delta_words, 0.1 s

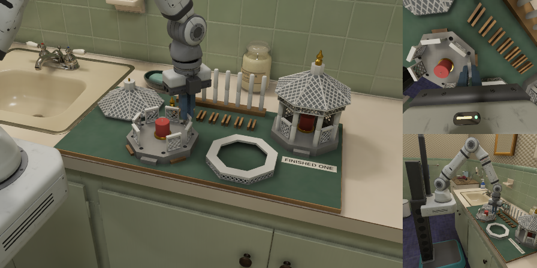R -25 530 875, 0 100 0, 88 0 47, 7. Base. Camera 1413, 1 56 83, 100 -2 0

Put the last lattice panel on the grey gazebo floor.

R down 1 open 17 B500500500
